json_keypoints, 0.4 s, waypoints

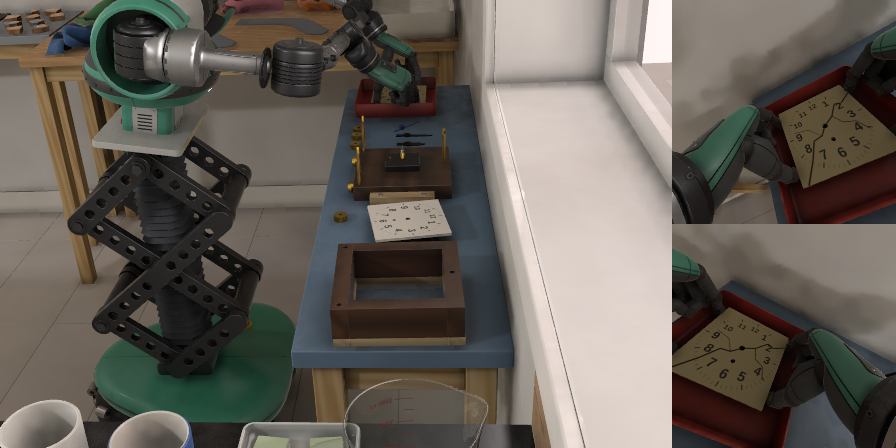R 517 151 868, 1 24 -97, 100 -4 0, 51, tips 18 2 125, 17 91 126, 6 44 74, -10 40 66, -21 39 59. L 524 294 869, -1 -24 -97, -100 3 0, 49, tips 14 -3 126, 16 -90 126, 6 -44 74, -10 -41 66, -21 -39 59. Base. Camera 563 -1713 1552, -10 88 -47, 99 8 -7
{"right": {"points": [516.2, 121.9, 984.6, 482.1, 152.3, 868.2, 552.6, 149.8, 868.3], "thumb": [17.6, 1.7, 125.1], "index": [17.4, 91.0, 126.4], "middle": [6.5, 43.7, 73.8], "ring": [-9.6, 40.2, 65.6], "little": [-21.4, 39.1, 59.3]}, "left": {"points": [525.0, 322.7, 985.5, 489.4, 295.2, 869.1, 558.0, 293.2, 868.8], "thumb": [13.7, -3.4, 125.6], "index": [15.6, -90.3, 126.3], "middle": [6.3, -43.7, 74.1], "ring": [-10.1, -40.6, 65.9], "little": [-21.5, -38.5, 59.2]}, "base": [0.0, 0.0, 0.000]}

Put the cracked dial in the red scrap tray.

{"right": {"points": [515.7, 117.5, 992.5, 504.8, 147.2, 876.2, 528.4, 146.5, 876.2], "thumb": [16.5, 22.4, 121.7], "index": [16.8, 71.3, 122.2], "middle": [6.5, 43.7, 72.8], "ring": [-9.6, 40.2, 64.5], "little": [-21.0, 39.2, 57.6]}, "left": {"points": [524.2, 326.7, 991.9, 499.3, 298.9, 875.4, 546.7, 297.2, 875.3], "thumb": [15.4, -16.9, 125.0], "index": [15.8, -76.7, 125.9], "middle": [6.3, -43.8, 68.7], "ring": [-10.0, -40.7, 60.8], "little": [-20.5, -39.9, 55.1]}, "base": [-0.1, 0.0, 0.000]}
